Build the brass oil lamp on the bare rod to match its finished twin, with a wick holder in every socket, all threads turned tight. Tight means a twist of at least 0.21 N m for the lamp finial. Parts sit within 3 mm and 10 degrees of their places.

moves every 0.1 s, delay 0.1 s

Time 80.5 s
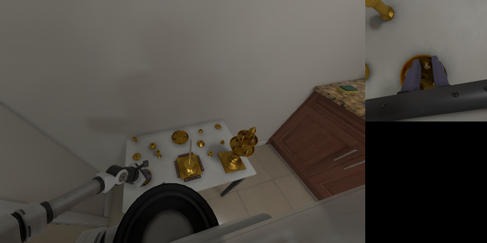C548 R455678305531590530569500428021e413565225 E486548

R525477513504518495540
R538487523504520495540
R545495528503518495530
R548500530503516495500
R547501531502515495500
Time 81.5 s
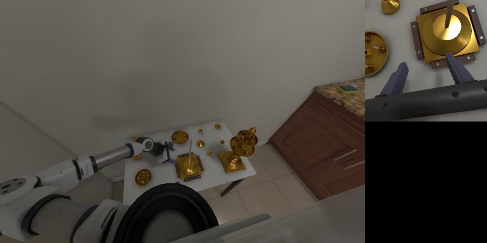C548 R498671333559580511519499402070e412584264 E486548

R544495532501514496500
R543495532501513496500
R543495533501512495500
R543496533500512495500
R542498533500513496500
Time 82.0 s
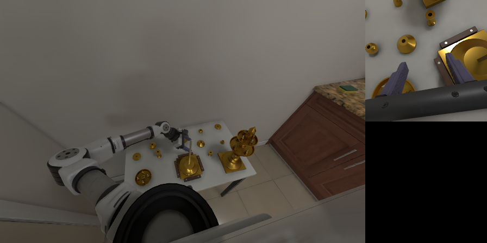C548 R521669350566575496495500400070e423595289 E486548

R538502531500513496500
R532507527500512496500
R521514516500508497500
R509517507500505498500
R502512501
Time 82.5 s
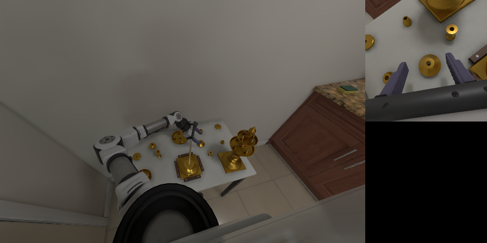C548 R534674361569571483477500403070e438606304 E486548

hold
R500501500
hold
R500502500
R504508498
